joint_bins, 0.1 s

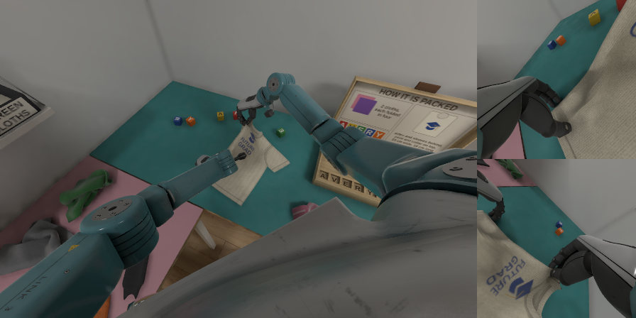R joints 40 29 -18 68 56 -67 -36, 578 -299 899, 0 0 -100, 79 61 0, 0, tips 12 45 122, 21 54 125, 3 56 125. L joints 56 -20 -95 41 20 -75 104, 478 -88 799, 0 0 -100, -92 -40 0, 47, tips 15 -16 124, 21 -77 125, 4 -78 126. Torso joints 381. Base. Head -26 56. Camera 109 -32 1425, 50 -25 -83, -44 -90 0

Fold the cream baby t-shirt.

128 128 128 128 128 128 128 0 128 128 128 128 128 128 128 128 128 127 126 128 123 127 131 128 124 128 128 128 128 128 128 128 128 128 128 128 128 128 128 128
